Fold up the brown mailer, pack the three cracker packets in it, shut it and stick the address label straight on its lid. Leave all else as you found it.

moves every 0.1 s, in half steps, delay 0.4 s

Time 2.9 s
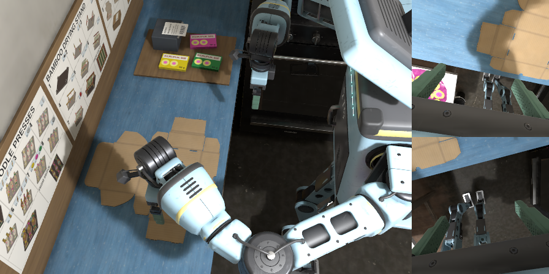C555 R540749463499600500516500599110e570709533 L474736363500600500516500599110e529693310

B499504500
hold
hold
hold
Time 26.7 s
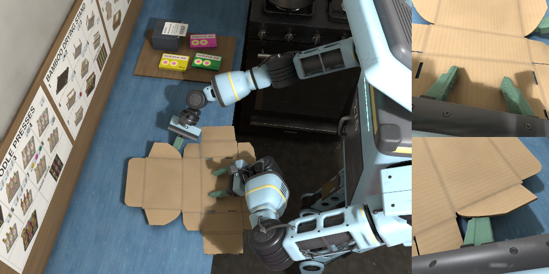C555 R468805442458564436409467527000e562740482 L504806414421561511514500599072e541740338

R510468497485496506500 L505532494
R512464497482492504500
R518464496482488501500
R526466495481484498500
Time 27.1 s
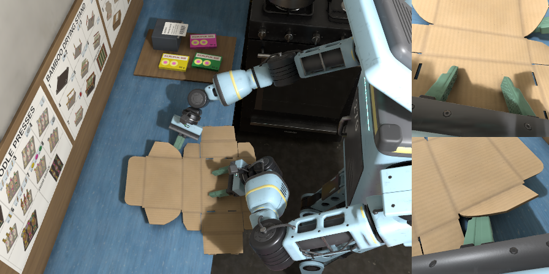C555 R470801442456559432410466528000e565742487 L504806414421560511514500599072e541741338

R534472496483478492500
R536480495489476489500
R525490494493484492500
hold
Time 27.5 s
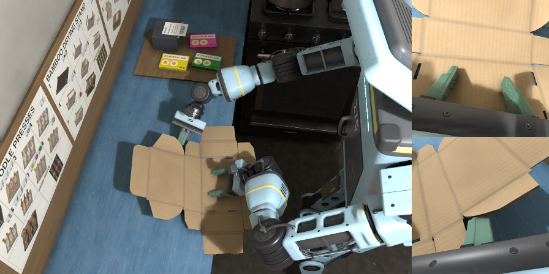C555 R474795442461550422408469525000e568743492 L504806414421560511514500599072e541741338

R504502495
hold
hold
R493518490507504500500e497496498 L510532490497494490500
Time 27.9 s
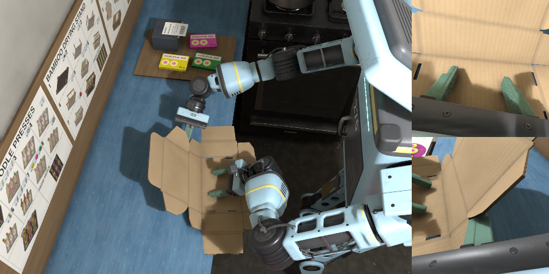C555 R479792441472547416405474517000e568742492 L504806414421560511514500599072e541741338

R487532485513508500500e496498492 L516532489499486492500
R492538471511506499500 L520532490499484492500
R502538458507502498500 L520532490499484489500
R521514463499490494500
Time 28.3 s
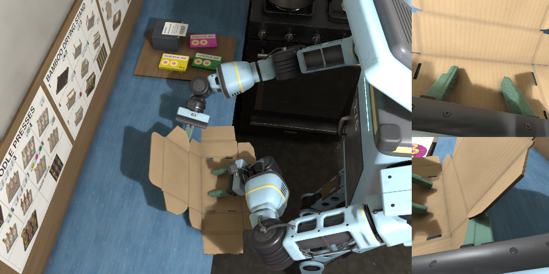C555 R478793441469549419406473519000e568742492 L505806414420560509511500599072e541741339

R538490476494480488500 L507532490
R549490482492474484500
R554496486492474481500
R555504487489478479500
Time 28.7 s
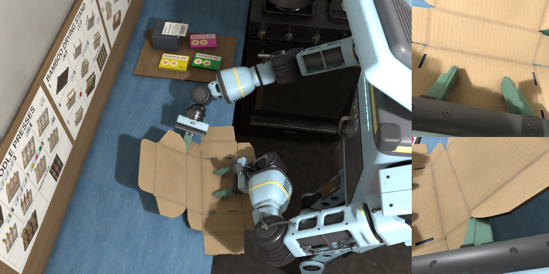C555 R479797437471552419405475518000e567743490 L507806414420559502502500600072e543743342

R552512492487484477500 L504532491499498492500
R542512494487486477500
R532510497487488477500
R531512499492490481500
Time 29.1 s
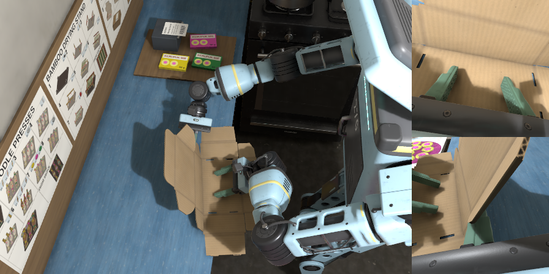C555 R487793436488548413401485505000e566741490 L507806414420560502502500600072e543743342

R534516501498492486500 L502532494
R536520502
R534522501
R522518501500498497500
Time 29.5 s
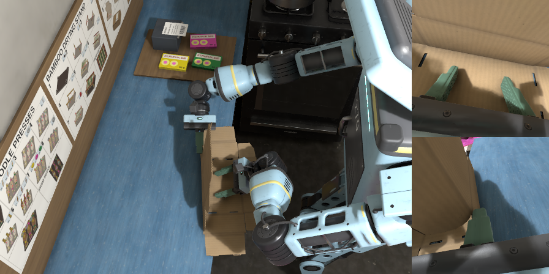C555 R494793436501541409400499498000e564741487 L507806413420559501501500600072e543744342

R509508502
hold
R504506501501498498500
R499506502503498500500
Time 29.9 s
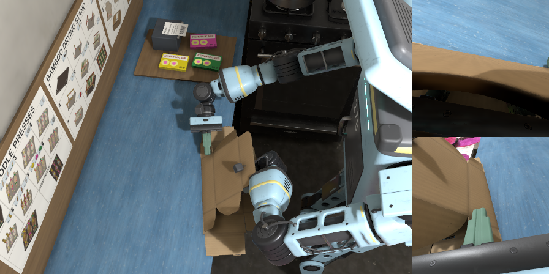C555 R500796437504541409400502497000e569745491 L507806414420559501501500600072e543744342

R477498507509500502500 L505528494
R451496515518504506500 L502526494500500487500
R438510525531508509500 L499526494500500477500e493490492
R441528531541512509500 L499526494498500466500
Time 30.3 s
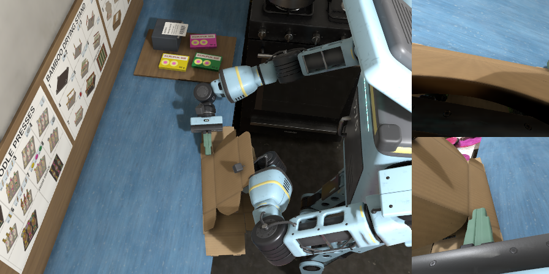C555 R500796437504541409400502496000e569745491 L507806414420559501501500600072e543744342

R458538541542510507500 L502528494499500462500
R481540548536506505500e493482512 L503528492499500462500
R510522543520496497500e502488524 L503528492499500462500
R533500530506488492500 L505528494499500462500
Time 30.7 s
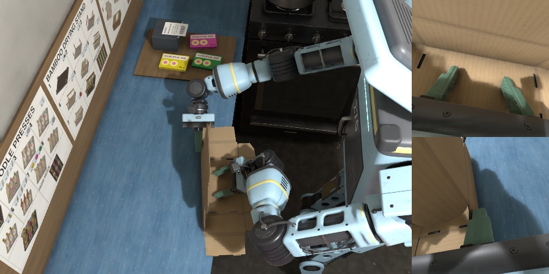C555 R489797441497559419400497501000e563738488 L506806414427568501501500600072e541741341

R541488509499492494500 L505528494499500462500
R540482488499498502500 L506528492499500462500
R536484472499502504500 L506528492498500463500
R531486463499502504500 L504528491500500464500e497494508
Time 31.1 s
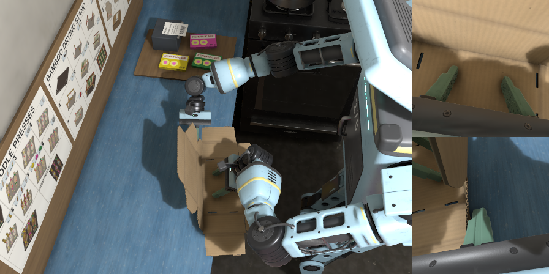C555 R490801450499571430400497499000e563736493 L506806414445584501501500600072e539738339

R521492456498502503500 L504528491500500464500
R514498453498500503500 L506528492498500466500
R504506452499500504500 L506528492499500479500
R494512455499502504500 L506526492
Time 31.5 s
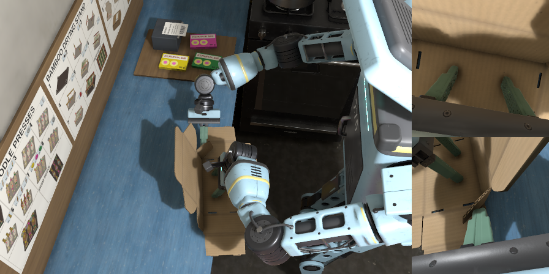C555 R498797444496571430400494499000e571738504 L506807414470595501502499600072e537735340

R490520457500502503500
R484522465500502503500
R487514480
hold
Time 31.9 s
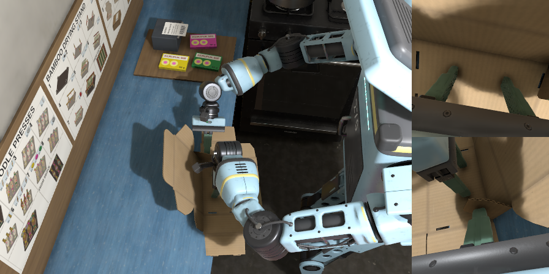C555 R499797435493570429400491500000e572740503 L506807414481598501502500600072e537734341

hold
hold
hold
hold
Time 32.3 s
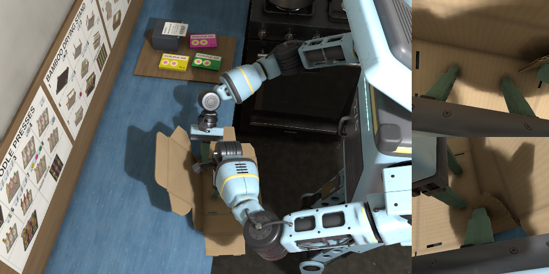C555 R497800431491570429401489501000e570742498 L506807414481598501502500600072e537734341

R496504499
hold
R498504499
hold
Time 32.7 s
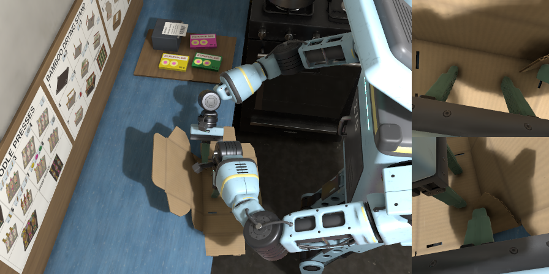C555 R497800431491570429401489501000e570742499 L506807414481598501502500600072e537734341

hold
R510488520501498496500
R520474546500496493500e512482544
R516474565e515480549
R512488567501500498500e519486545
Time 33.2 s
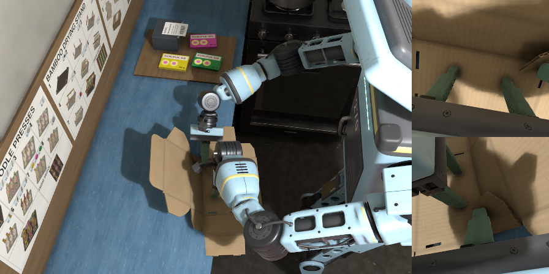C555 R497800431491570429401489501000e570742498 L506807414481598501502500600072e537734341

R525496549514502505500
R547498528527506513500
R557496514534508518500
R565498507533510523500
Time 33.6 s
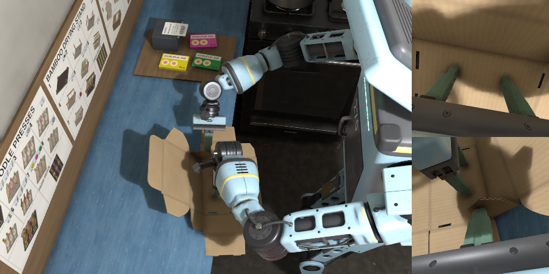C555 R500796443494571430400492500000e574738508 L506807414481598501502500600072e537734341

R573502500529510525500e542476550
R577506488522510527500
R573506477516510532500
R575510471510508533500
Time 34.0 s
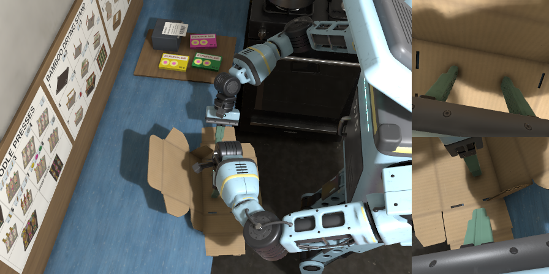C555 R512795447480583449402478503000e583733522 L506807414481598501502500600072e537734341

R570508471510508533500e567558498
R567512471512510534500
R566518470512510534500
R563524470512510537500
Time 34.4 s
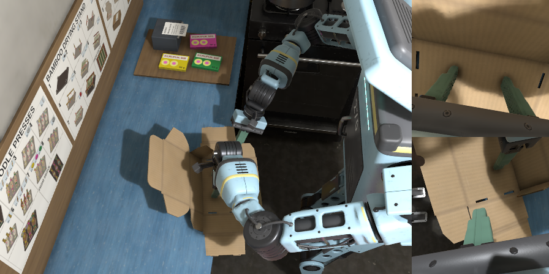C555 R529796443458582462410456505000e594736527 L506807414481598501502500600072e537734341

R555534471514512538500
R546544472515512537500
R525552481510506523500
R504556491
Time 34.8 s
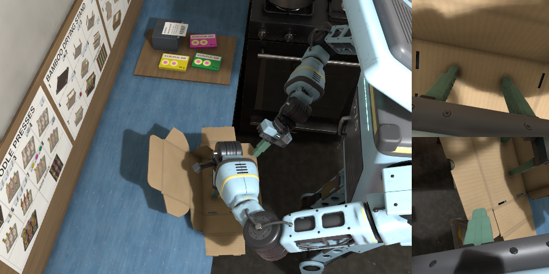C555 R544800437436571472425435507000e609750523 L506807414481598501502500600072e537734341

R484548498
R471536498500500500500e483506487
R458518498e471502488
R453502499e469500491
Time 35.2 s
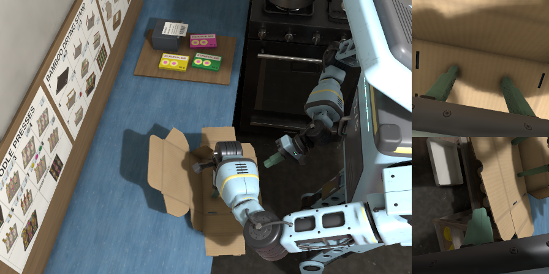C555 R550812433423561481437422506000e619760514 L506807414481598501502500600072e537734341

R466482499498500499500e476494502
R483468499495498496500
R490452500494496488500
R487440500494494478500
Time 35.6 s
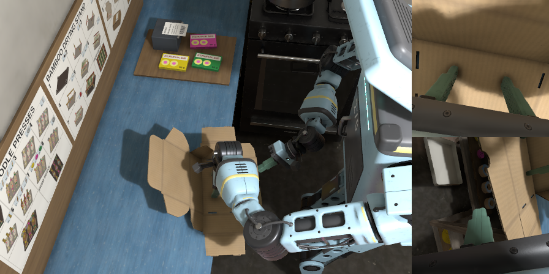C555 R542815432423560481438422506000e614761512 L506807414481598501502500600072e537734341

R474440501493492470500
R464444500491492463500
R453456499489492461500
R447466500490490464500
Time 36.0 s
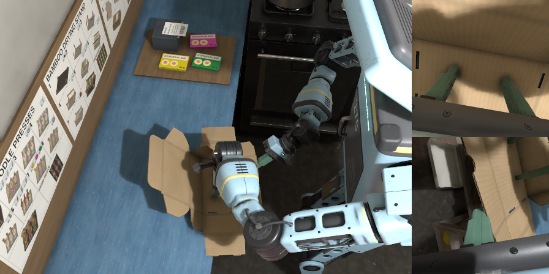C555 R540806432429566476431428507000e609756516 L506807414481598501502500600072e537734341

R443478499490492467500
R440490499491494473500 L506526492499500494500
R440504499491494478500
R444512497493496482500
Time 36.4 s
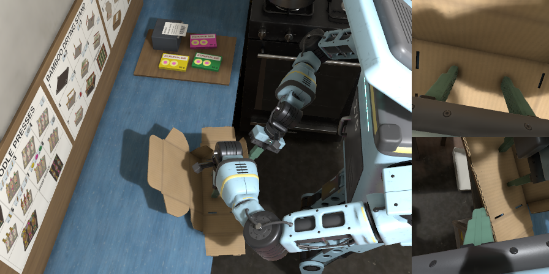C555 R532797432452581466413451505000e594746519 L506807414481598501502500600072e537734341

R463510499497498490500
R483504499
hold
hold
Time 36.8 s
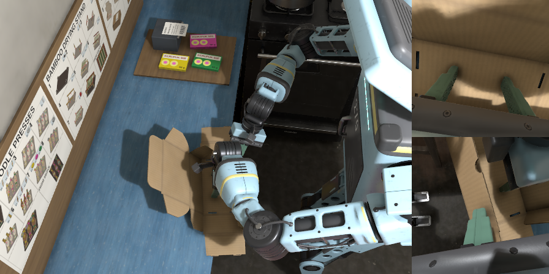C555 R521797432469586459405468504000e584741516 L506807414481598501501500600072e537734341

R524492511512504507500 L504526491
R552486524524506511500 L503528492
R563506543520504507500 L502528491
R550530556
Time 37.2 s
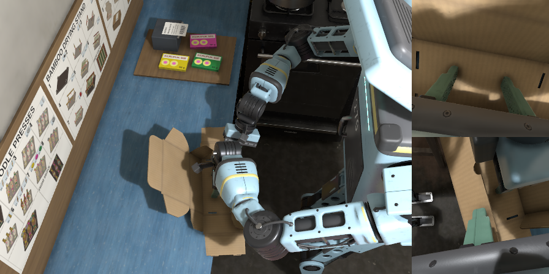C555 R520798431471586459405469503000e583740515 L506807414481598501501500600072e537734341

R526540565
R500536566501500498500
R471522558511502486500
R448516546519502475500e443476482
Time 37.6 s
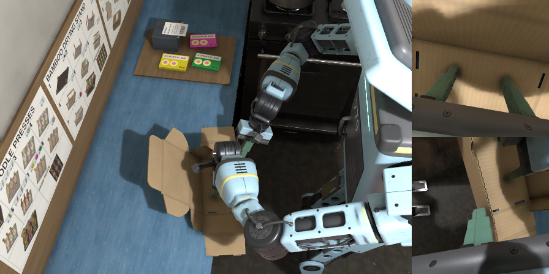C555 R532798440465589470407464502000e590740522 L506807414482598501501500600072e537734342

R441490505511500483500
R451484485502500494500
R462484471498500499500
R469488461497500500500
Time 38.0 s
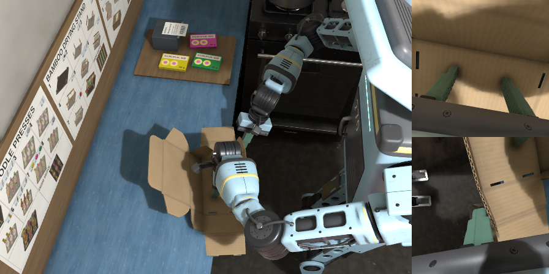C555 R528803451473593476404472500000e589736524 L506807414482598501501500600072e537734341

R477492455496500499500
R486498452
R500502454497500500500
R509506459497498500500
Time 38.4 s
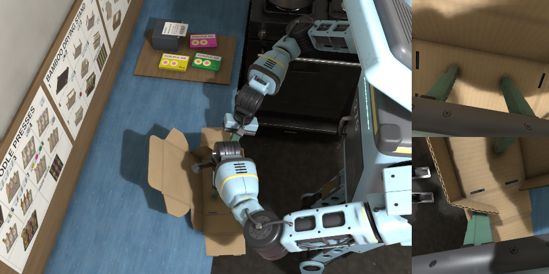C555 R519799444475594476403475500000e581736518 L506807414482598501501500600072e537734341

R515508464
R519508469497500500500
R512506481
R503504492498500499500
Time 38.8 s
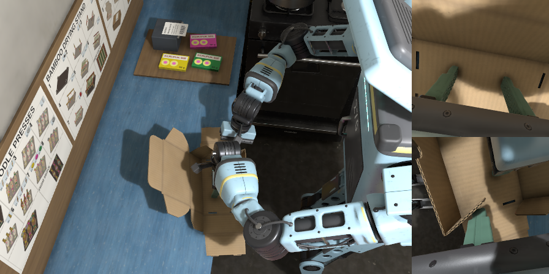C555 R519799436476593474403475500000e578738512 L506807414482598501501500600072e537734341

hold
hold
R486492522507500500500
R474484543513500500500
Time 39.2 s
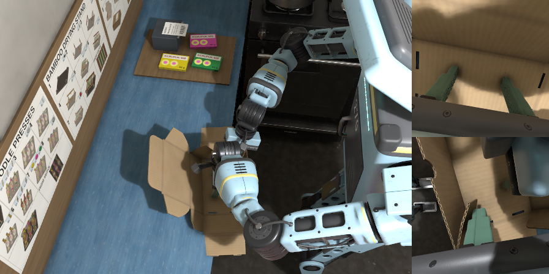C555 R522800432475593473403475500000e578740511 L506807414482598501501500600072e537734341

R474486561510500500500
R485494569505502504500
R515508577502504524500
R543518573500504546500
